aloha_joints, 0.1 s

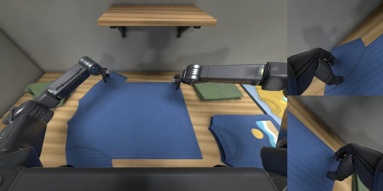R joints 105 49 -123 109 -126 51 -103, 558 -208 69, -1 0 -100, 100 0 -1, 40, tips 12 13 104, 18 65 105, 3 66 105, -10 66 102, -23 68 92. L joints 57 44 -54 86 45 -68 35, 635 258 60, -1 0 -100, -100 0 1, 40, tips 12 -13 105, 18 -66 105, 3 -66 105, -10 -66 102, -23 -68 92. Torso joints 660. Base. Head 0 52. Camera 129 0 523, 61 0 -79, 0 -100 0
[0.995, 0.764, -0.944, 1.502, 0.793, -1.193, 0.610, 0.50, 0.012, -0.013, 0.105, 0.018, -0.066, 0.105, 0.003, -0.066, 0.105, -0.010, -0.066, 0.102, -0.023, -0.068, 0.092, 1.841, 0.855, -2.154, 1.895, -2.204, 0.895, -1.797, 0.49, 0.012, 0.013, 0.104, 0.018, 0.065, 0.105, 0.003, 0.066, 0.105, -0.010, 0.066, 0.102, -0.023, 0.068, 0.092, 0.660, 0.000, 0.000, 0.000, -0.001, 0.909]

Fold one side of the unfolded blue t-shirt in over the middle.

[1.050, 0.623, -0.962, 1.256, 0.772, -1.116, 0.526, 0.50, 0.012, -0.013, 0.105, 0.018, -0.066, 0.105, 0.003, -0.066, 0.105, -0.010, -0.066, 0.102, -0.023, -0.068, 0.092, 1.780, 0.803, -2.154, 1.715, -2.167, 0.792, -1.881, 0.50, 0.012, 0.013, 0.105, 0.018, 0.065, 0.105, 0.003, 0.066, 0.105, -0.010, 0.066, 0.102, -0.023, 0.068, 0.092, 0.659, 0.000, 0.000, 0.000, -0.002, 0.908]
